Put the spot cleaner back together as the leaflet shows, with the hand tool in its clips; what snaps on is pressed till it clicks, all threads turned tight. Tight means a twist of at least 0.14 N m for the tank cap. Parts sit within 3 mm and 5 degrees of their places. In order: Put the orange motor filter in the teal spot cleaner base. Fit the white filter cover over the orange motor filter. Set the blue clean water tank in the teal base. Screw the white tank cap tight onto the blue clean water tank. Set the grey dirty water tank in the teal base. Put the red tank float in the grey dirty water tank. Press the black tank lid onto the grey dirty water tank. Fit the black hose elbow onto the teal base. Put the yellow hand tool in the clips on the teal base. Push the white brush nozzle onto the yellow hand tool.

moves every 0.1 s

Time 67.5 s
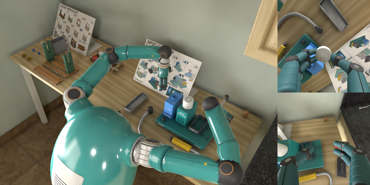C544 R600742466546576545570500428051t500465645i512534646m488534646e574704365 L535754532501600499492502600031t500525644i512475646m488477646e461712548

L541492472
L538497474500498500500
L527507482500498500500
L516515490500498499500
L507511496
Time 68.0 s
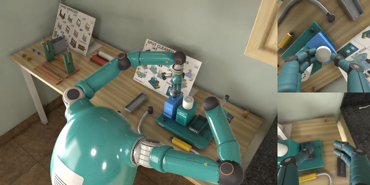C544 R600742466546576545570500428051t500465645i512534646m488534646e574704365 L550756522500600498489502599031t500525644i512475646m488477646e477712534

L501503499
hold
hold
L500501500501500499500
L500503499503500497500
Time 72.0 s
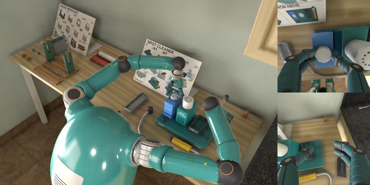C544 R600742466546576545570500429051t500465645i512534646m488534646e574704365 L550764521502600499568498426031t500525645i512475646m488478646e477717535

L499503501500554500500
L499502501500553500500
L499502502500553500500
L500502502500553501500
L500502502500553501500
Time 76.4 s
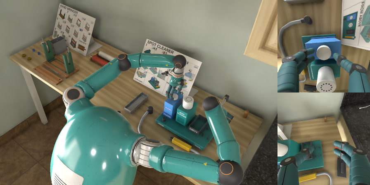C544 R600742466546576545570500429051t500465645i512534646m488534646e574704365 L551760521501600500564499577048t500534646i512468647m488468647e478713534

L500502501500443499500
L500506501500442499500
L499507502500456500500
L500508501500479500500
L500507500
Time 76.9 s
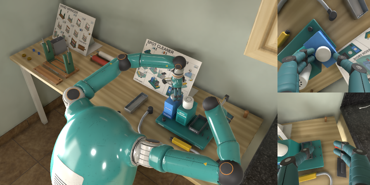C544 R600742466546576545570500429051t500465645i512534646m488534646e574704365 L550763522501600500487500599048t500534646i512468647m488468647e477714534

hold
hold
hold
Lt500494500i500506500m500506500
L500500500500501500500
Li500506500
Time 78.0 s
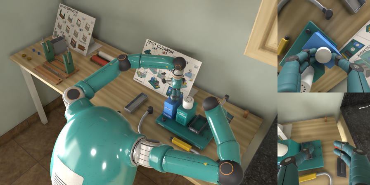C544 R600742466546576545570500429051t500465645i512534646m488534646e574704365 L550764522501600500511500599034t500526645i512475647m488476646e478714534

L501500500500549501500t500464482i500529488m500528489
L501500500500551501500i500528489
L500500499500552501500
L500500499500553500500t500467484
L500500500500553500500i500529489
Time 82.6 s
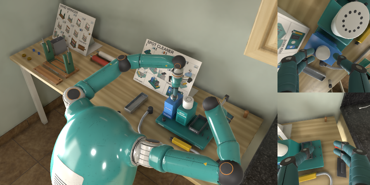C544 R600742466546576545570500429051t500465645i512534646m488534646e574704365 L550761521502600499486499401048t500533646i512468647m488468647e477716535

L500500500500446500500
L501500500500445499500
L501500499500446499500
L500500500499445499500
L501500500499445499500
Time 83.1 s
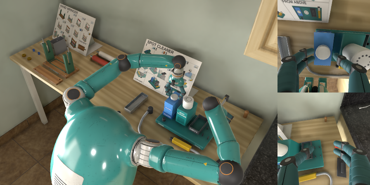C544 R600742466546576545570500429051t500465645i512534646m488534646e574704365 L550761521502600499578498438048t500533646i512468647m488468647e477715535

L501500501500445499500
L501500500500445499500
L500499501500445500500
L500499501500445500500
L500500501500446499500
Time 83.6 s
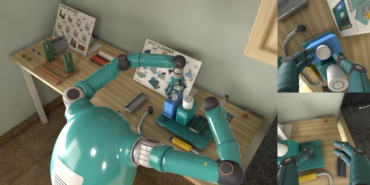C544 R600742466546576545570500429051t500465645i512534646m488534646e574704365 L551761521502600500589498546048t500533646i512468647m488468647e477713534

L500501501500446499500
L500501501499445499500
L500503501499445499500
L500506502500449500500
L500508501500469500500
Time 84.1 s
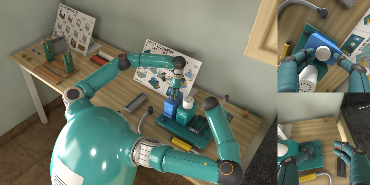C544 R600742466546576545570500429051t500465645i512534646m488534646e574704365 L551762522502600500518500598048t500533646i512468647m488468647e477713534

L500507500500489500500
L499504500
hold
hold
L501500500t500495500i500504500m500504500
Li500505500m500505500
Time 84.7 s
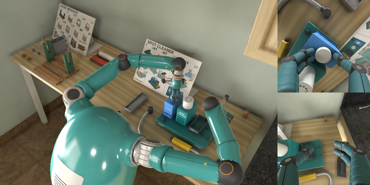C544 R600742466546576545570500429051t500465645i512534646m488534646e574704365 L551764522502600500508500600047t500532646i512468647m488469647e477714535

L501500499500501500500t500495500i500505500m500505500
Lt500494500i500505500m500505500
L500500500500502500500t500494500i500505500m500505500
L500500500500506500500t500500499i500505500m500505500
L500501500500521500500t500498499i500501500m500501500
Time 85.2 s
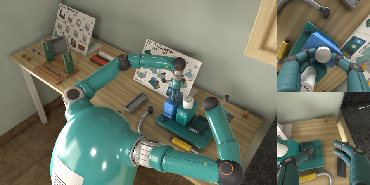C544 R600742466546576545570500429051t500465645i512534646m488534646e574704365 L551764521502600500511500599035t500527646i512473647m488475647e477714534

L500501500500538501500t500484495i500510497m500510497
L500501500500547501500t500470488i500519493m500519493
L500501500500551501500t500463481i500527489m500526489
L500500500501552501500t500465482
L500500500501551501500i500528490m500526490
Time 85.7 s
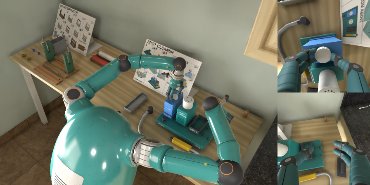C544 R600742466546576545570500429051t500465645i512534646m488534646e574704365 L551765521501600500584499555031t500524645i512475646m488477646e478715534

L500500499500551501500
L500500499500551500500i500528489
L500500500500552500500
L500500500501551501500
L500500499501551501500
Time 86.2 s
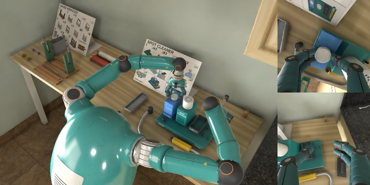C544 R600742466546576545570500429051t500465645i512534646m488534646e574704365 L551765521501600500593499462031t500524645i512475646m488476646e478716534

L500500500500552501500
L500500500500552501500
L500501500500550501500
L500501500500538500500
L500501500501525500500t500466484m500527489
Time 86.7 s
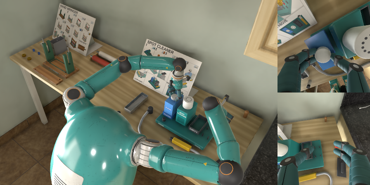C544 R599742466546576545570500429051t500465645i512534646m488534646e574704365 L551765521501600500530500404031t500524645i512475646m488476646e478717535

L501501500501521500500
L501501501500519501500
L501501501500514500500
L501501500501509500500
L500500500500498500500
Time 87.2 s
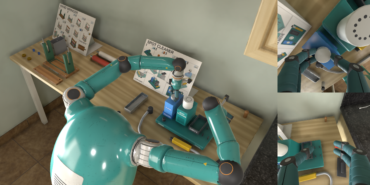C544 R599742466546576545570500429051t500465645i512534646m488534646e574704365 L550765521501600500502500400031t500524645i512475646m488476646e478717535

hold
hold
hold
hold
L500500500500505500500
L500500500500508501500
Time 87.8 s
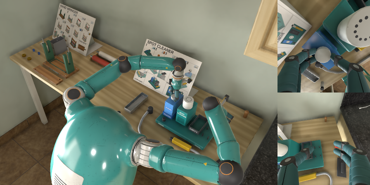C544 R600742466546576545570500429051t500465645i512534646m488534646e574704365 L551765521501600500505500400031t500524645i512475646m488476646e478717535

L501501500500506500500
L501501500500503500500
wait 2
L500500500t500482494i500515496m500514496
Lt500500499i500501500m500501500
Lt500501500i500499500m500499500
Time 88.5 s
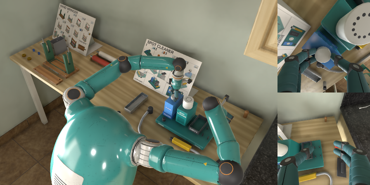C544 R600742466546576545570500429051t500465645i512534646m488534646e574704365 L550765521501600500499500400033t500525645i512474646m488476646e478717535

Lt500502500i500497500m500497500
Lt500502500i500496500m500496500
L500499500t500506500i500493500m500492500
L500494500t500508500m500492500
L500487500t500506500i500497500m500495500
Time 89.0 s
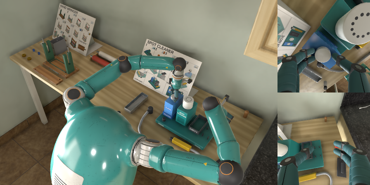C544 R600742466546576545570500429051t500465645i512534646m488534646e574704365 L550764521501600500498500400046t500532645i512468647m488469647e478716534

L500481500t500503500
L497478501500499500500
L486484506501496499500
L472492513501492498500
L460496519501489498500
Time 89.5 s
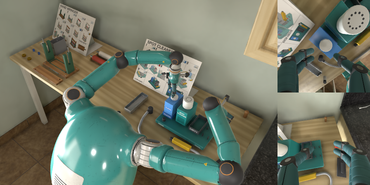C544 R600742466546576545570500429051t500465645i512534646m488534646e574704365 L544755524502600501504501400050t500534645i512467647m488467647e472712539

L454495521501487497500
L451494522501486497500
L450494522501485497500
L450494522501486498500
L450493522502486498500
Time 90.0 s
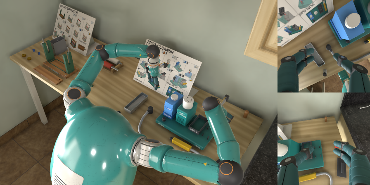C544 R600742466546576545570500429051t500465645i512534646m488534646e574704365 L518752536508600505530502405050t500534645i512467647m488467647e445711555

L450494523502485498500
L451494522501486497500
L451494522501486497500
L450493522502486498500e445494499
L450494522502486498500e445492493
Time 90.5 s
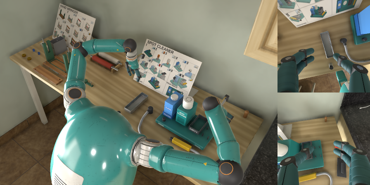C544 R600742466546576545570500429051t500465645i512534646m488534646e574704365 L490748549511599511555503417050t500534645i512467647m488467647e414710559

L450494522501485497500
L450494523501485497500
L450493522501486497500
L452494522502487498500
L455495520502487498500
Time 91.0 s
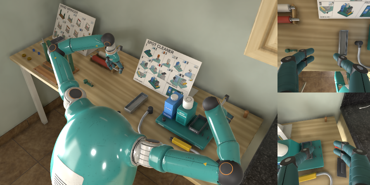C544 R600742466546576545570500429051t500465645i512534646m488534646e574704365 L462745561513598518576502435050t500534645i512467647m488467647e383707550

L462496517501489498500
L471496512501492499500
L485498507500495500500
L496500503500498500500
hold
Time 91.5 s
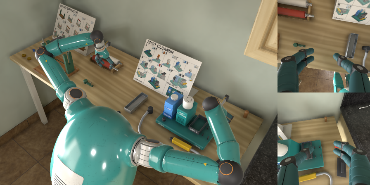C544 R600742466546576545570500429051t500465645i512534646m488534646e574704365 L450743567513597520584500446050t500534645i512467647m488467647e372706542

hold
hold
B500502499
B499505499
L500500500 B498508498
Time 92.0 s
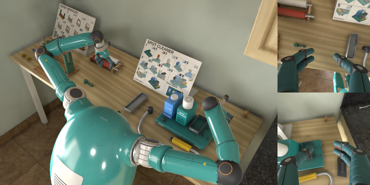C544 R599743466546576545570500428051t500465645i512534646m488534646e573704365 L449743568512597521584501446050t500534645i512467647m488467647e371706543

B498511496
B498515495
B497518494
B497521493
B497524493
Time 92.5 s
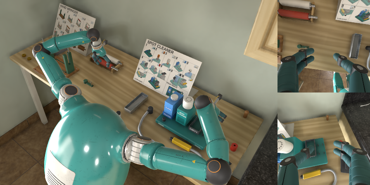C544 R591742468547576544568500427051t500465645i512534646m488534646e564704367 L444743573513597520583501444050t500534645i512467647m488467647e366706549

B496527492
B495529491
B495531490
B495532490
B495534489
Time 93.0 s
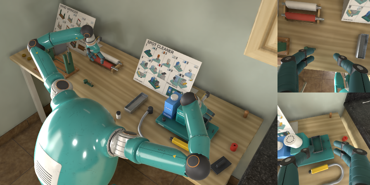C544 R578742472549576542565500424051t500465645i512534646m488534646e548704372 L434743582514597520581501441050t500534645i512467647m488467647e356706560

B495536489
B494536489
B494537488
B494538488
B494538488
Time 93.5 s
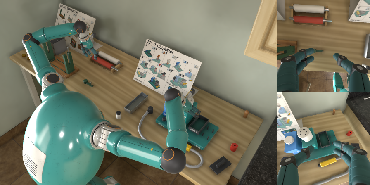C544 R562742477551576540562500422051t500465645i512534646m488534646e527704378 L423743593515597519578501437050t500534645i512467647m488467647e345706575

B494538488
B495538488
B495537488
B494537488
B494535489
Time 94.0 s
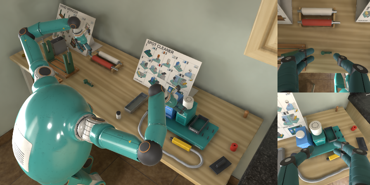C544 R547742482552576538559500419051t500465645i512534646m488534646e507704386 L414743605515597518575501434050t500534645i512467647m488467647e334706591

B495533490
B496531490
B496529491
B496527492
B496524492
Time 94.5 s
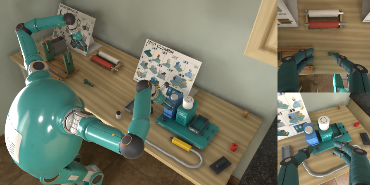C544 R533742488554576536555500417051t500465645i512534646m488534646e491704393 L405743616516597518572501431050t500534645i512467647m488467647e325706605

B496522493
B497519494
B498516495
B498512496
B498509497
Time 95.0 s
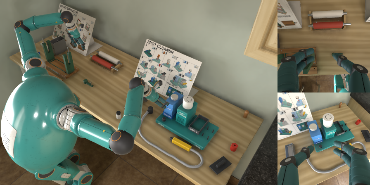C544 R527742491554576535554500416051t500465645i512534646m488534646e481704397 L401743621517597517571501430050t500534645i512467647m488467647e320706612

B499506498
hold
hold
hold
hold
